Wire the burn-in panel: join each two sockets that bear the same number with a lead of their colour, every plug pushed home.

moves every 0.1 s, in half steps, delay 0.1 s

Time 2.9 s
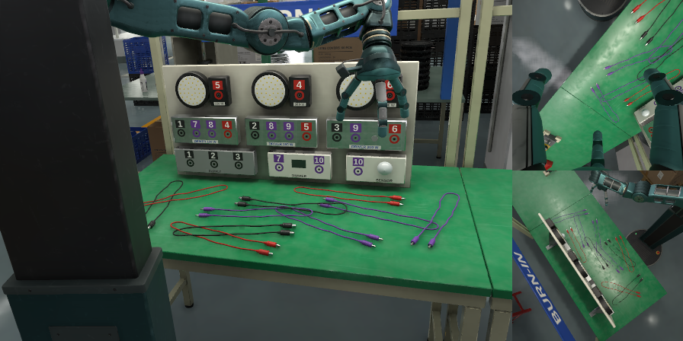C523 R557577498500600500507500600148t500416653i573542653m427542653e496524492

hold
R502514507501496496500
R508536519503492490500
R509562533507486482500
R512578546508482473500
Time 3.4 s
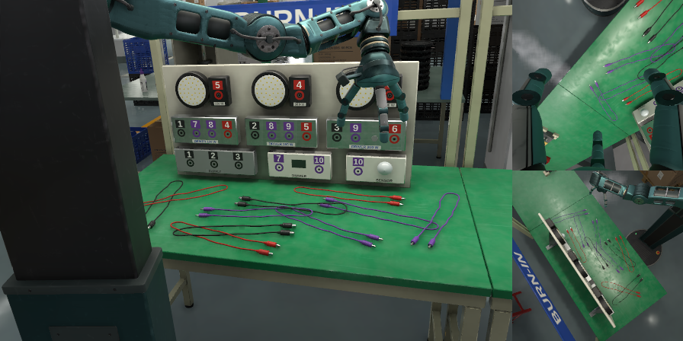C523 R558584501507600503501497600148t500416653i573542653m427542653e493531493

R507588555511478470500
R501588560512476469500
R492586561516474467500
R482582565520474465500
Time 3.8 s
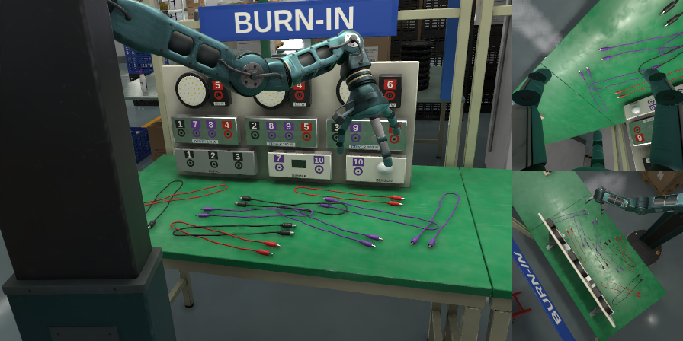C523 R559602514528595515482490598148t500416653i573542653m427542653e481550493

R466572568523472465500
R453562568524472463500
R437550565527472463500
R424536562530470465500
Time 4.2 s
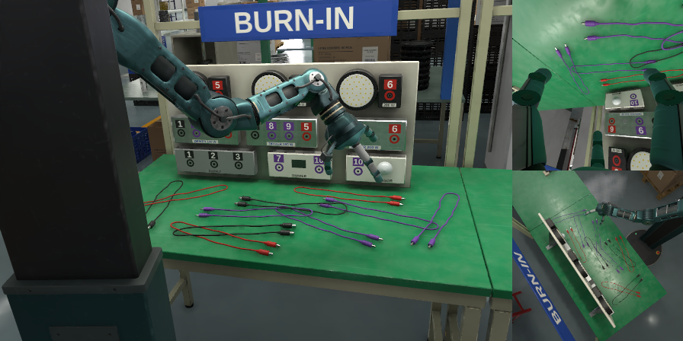C523 R551615529546581538459481589148t500416653i573542653m427542653e461570488

R413518554531470468500
R407502546532472469500
R409490537530476473500
R416484528525478479500
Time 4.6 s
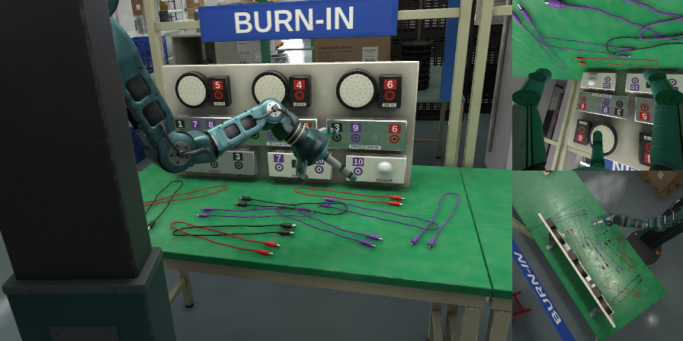C523 R534617539551561561439475576148t500416653i573542653m427542653e444580480

R432482517521482483500
R447484512517486488500
R464488507511490493500
R479492504507494495500
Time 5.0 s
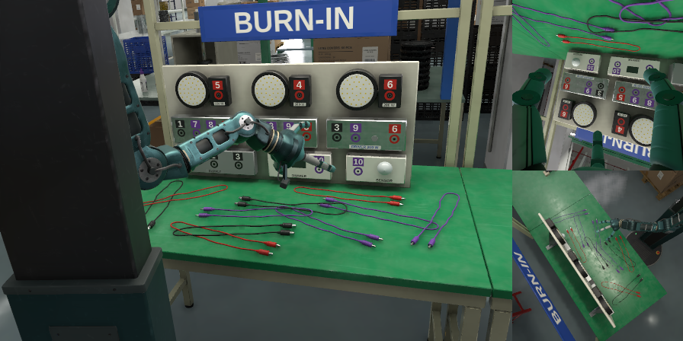C523 R519612543549546575428473564148t500416653i573542653m427542653e428585469

R490496502504498498500
hold
hold
hold
hold
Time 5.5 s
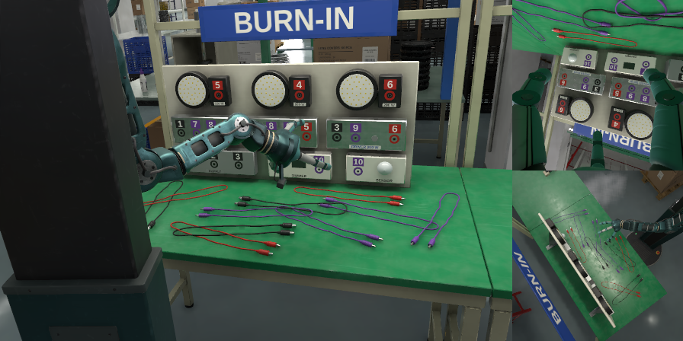C523 R518612543548544576427473562148t500416653i573542653m427542653e427585468

R480504512500494500500
R456508526502490501500
R433512536504484501500
R418514539506480502500
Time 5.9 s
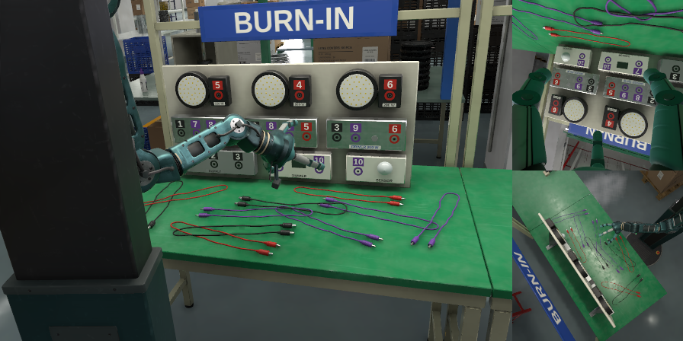C523 R512613547544544578424472559148t500416653i573542653m427542653e426585468

R409514540506478502500
R409514537505476504500
R408516531505476504500
R406514527505476504500
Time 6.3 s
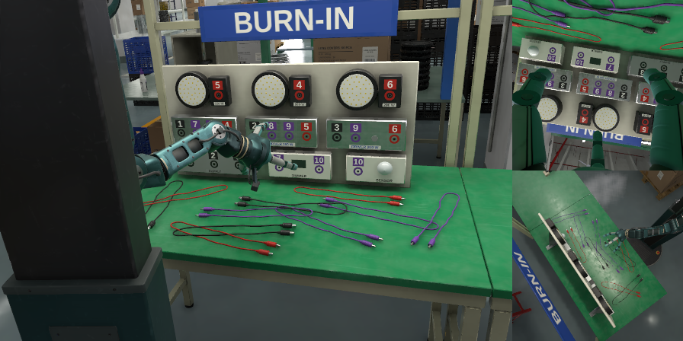C523 R493616555530541586416468544148t500416653i573542653m427542653e420586463

R403512522506476505500
R404510518506476505500
R412510511505478504500
R421508509503480505500
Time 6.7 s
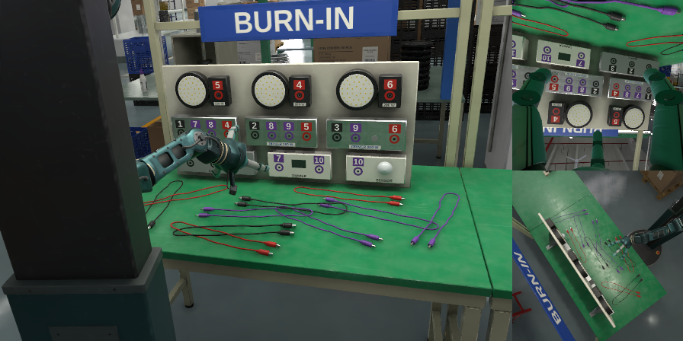C523 R472618560514538591411464529148t500416653i573542653m427542653e416585456

R437506506502484504500
R452506502502488504500
R469504501502492501500
R483502499502494501500
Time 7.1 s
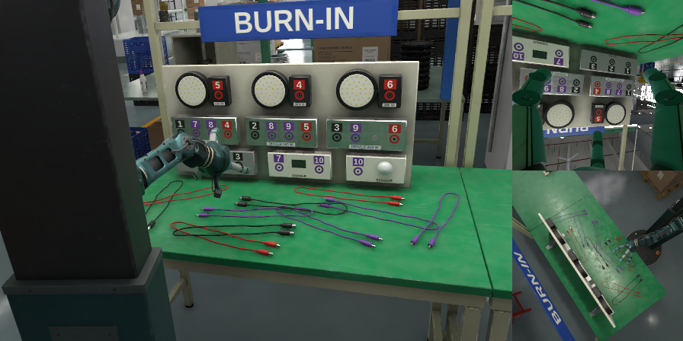C523 R459620561503537593410462519148t500416653i573542653m427542653e414585450

R493500499
hold
hold
R500500500
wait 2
Rt500506500i492496501m508496501
Rt500523506i477486506m523486506
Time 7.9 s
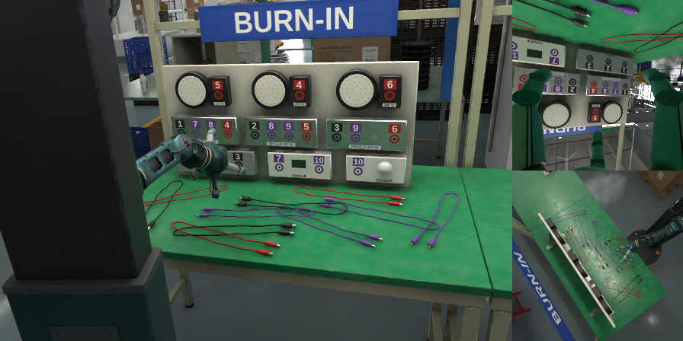C523 R458620561502537593409461517148t500416653i573542653m427542653e414585450

Rt500540507i473485505m527485505
Rt500540504i473485503m527485503
Rt500544496i474485499m527485499
Rt500545485i479488497m521488497
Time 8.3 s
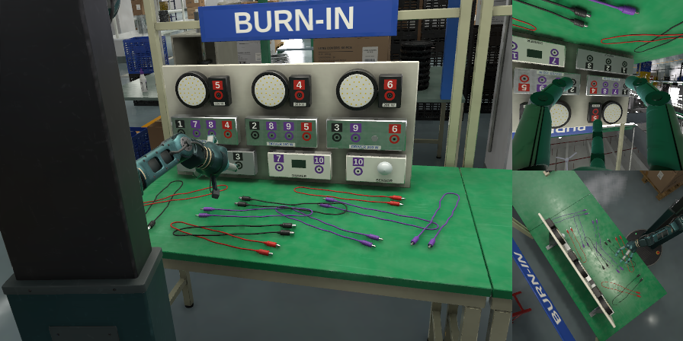C523 R458620561502537593409461517076t500459659i543525658m457525658e414585450

Rt500543478i484491496m516491496
Rt500537470i491495496m509495496
Rt500529469i495497497
Rt500521474
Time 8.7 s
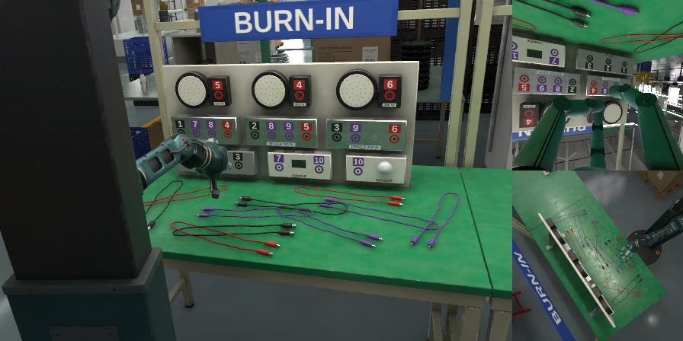C523 R458620561502537593409461517026t500508636i524514654m476514654e414585450

Rt500512484
Rt500504490
B501500500
Rt500500495 B510500500
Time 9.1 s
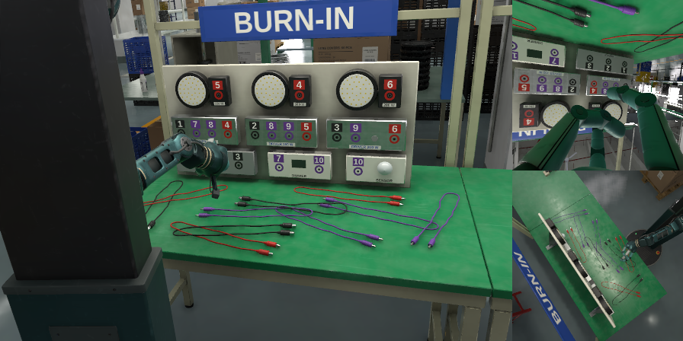C523 R458620561502537593409461517037t500529610i522513652m478513653e414585450

B525500500
B539500500
Rt500499499 B544500500
B539500500
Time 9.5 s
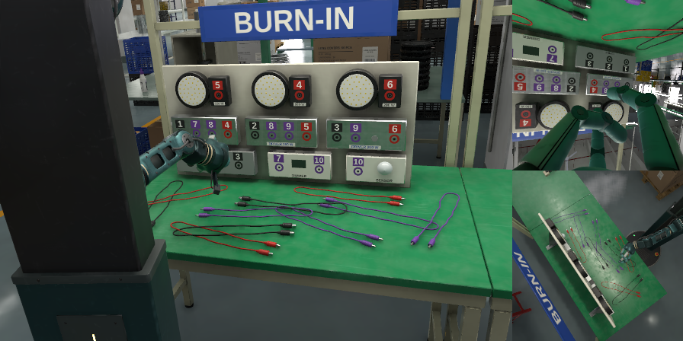C523 R458619571502536593409461517037t500530604i522513652m478513653e415585464

B525500500
Rt500500501
hold
Rt500501502
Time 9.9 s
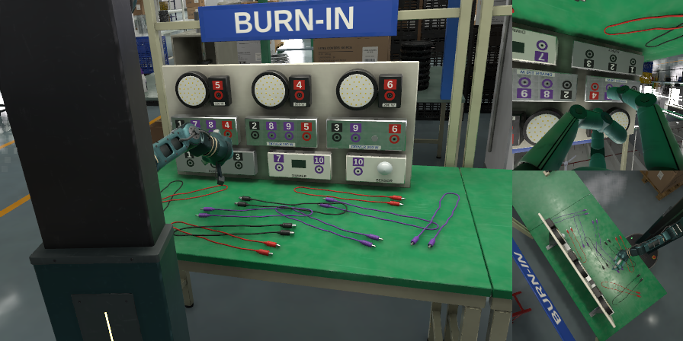C523 R459620583502537593409461517037t500529605i522513652m478513653e416585470

hold
hold
hold
hold
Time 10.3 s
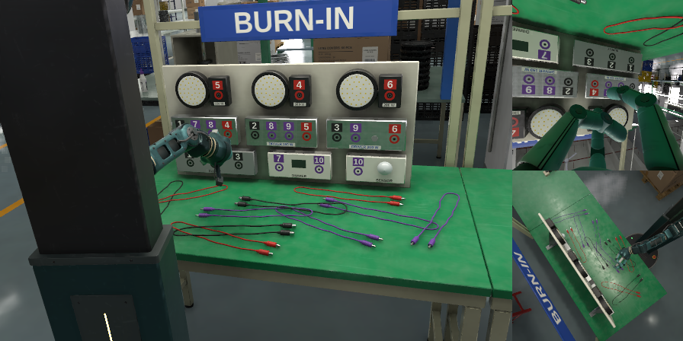C523 R459619580502537593409461517037t500530606i522513652m478513653e415585470

hold
hold
hold
R477496510495488506500
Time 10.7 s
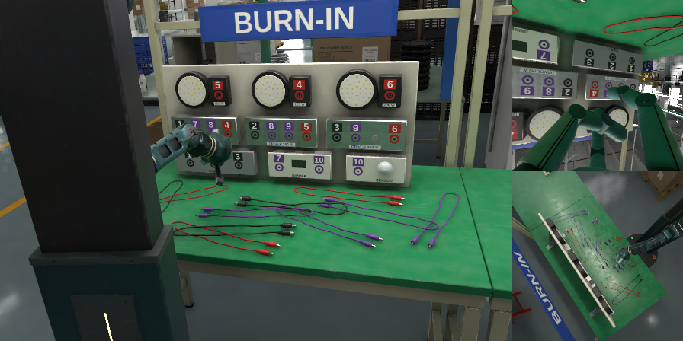C523 R459619581502537593409461517038t500530606i522513652m478513653e415585470

R451490517487474513500
R426484522481460518500
R410480523477452520500
R402476524473448517500
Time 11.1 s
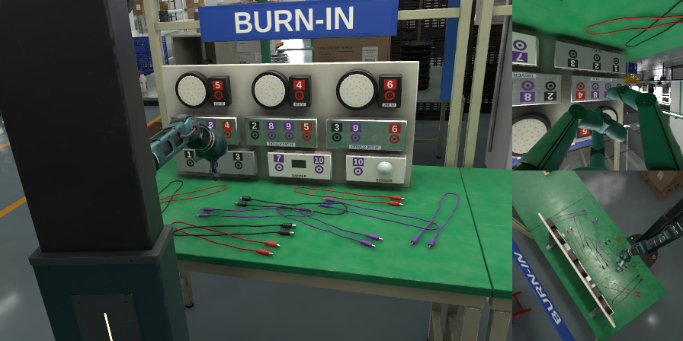C523 R447618584479545587412453503037t500530606i522513652m478513653e418585475

R400476525472446516500
R402480526469446513500
R407484523468446511500
R423490513468444508500
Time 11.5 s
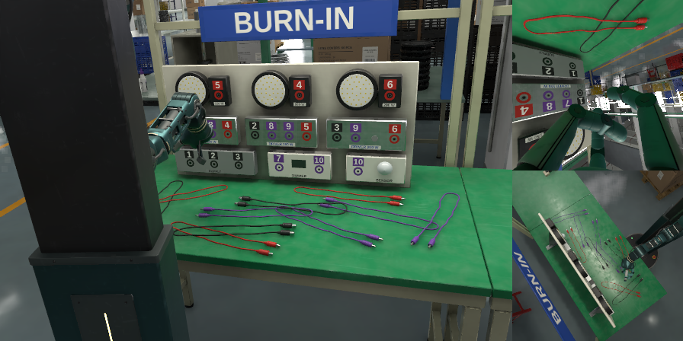C523 R428614587449556566419444484038t500530606i522513652m478513653e422586486

R439498502471444505500
R455506489473442502500
R467512481476442498500
R477518474478440495500
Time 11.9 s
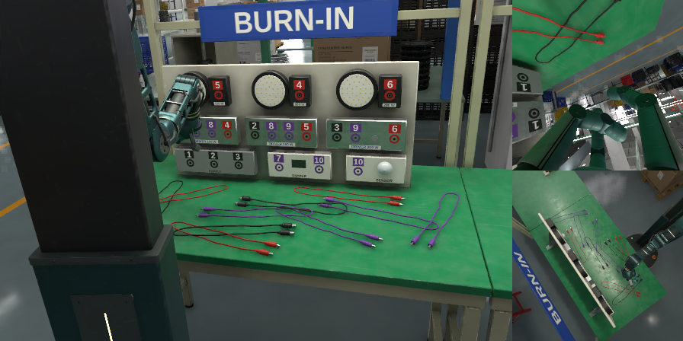C523 R413613587428564527431436466038t500530606i522513652m478513653e426583504

R484522472479440494500
R487524469482442493500
R486524466485442490500
R485526465484440487500
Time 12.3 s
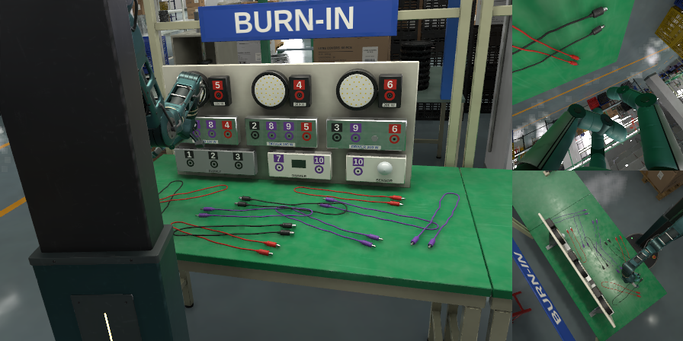C523 R409619579429567480450431447037t500530606i522513652m478513653e427578518

R482524465486440486500
R482526465487442484500
R483526463490442484500
R483522466493446484500
